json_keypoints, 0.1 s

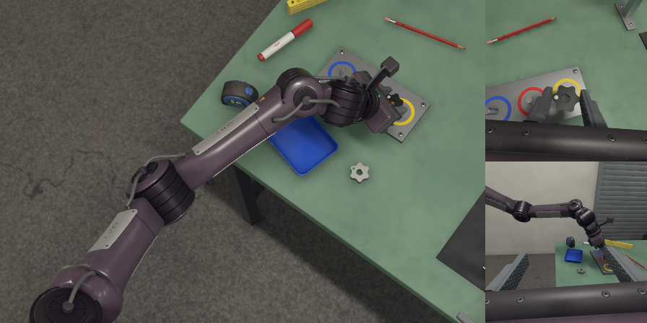R 476 -251 282, 17 98 -7, 98 -16 11, 110. L 741 55 85, 55 -24 -80, -40 -91 0, 39. Camera 162 -140 1528, 21 24 -95, 56 -83 -9
{"right": {"points": [455.6, -368.7, 290.1, 412.6, -240.2, 274.5, 540.0, -261.5, 289.1]}, "left": {"points": [675.3, 84.0, 181.0, 729.6, 28.0, 85.2, 753.4, 81.7, 85.2]}}

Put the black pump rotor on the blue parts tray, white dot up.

{"right": {"points": [455.3, -368.5, 290.2, 412.6, -239.9, 274.4, 539.9, -261.5, 289.1]}, "left": {"points": [644.7, 113.5, 189.3, 700.6, 61.8, 93.5, 720.4, 106.3, 93.3]}}
